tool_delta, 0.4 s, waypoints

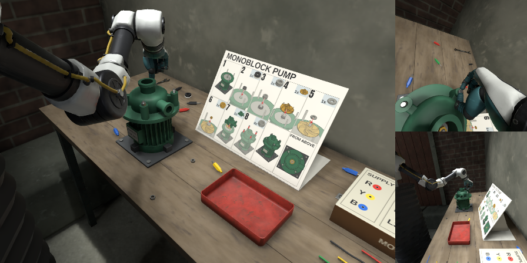R -152 401 876, 1 100 -9, -11 9 99, 2, tips 18 34 105, 18 58 108, 6 44 67, -10 41 60, -21 40 54. Base. Camera 592, -1 57 82, 100 1 0

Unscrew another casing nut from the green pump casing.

R501502501500500418498t500508497i502491495m500501498r500501498l500501498 B500500500
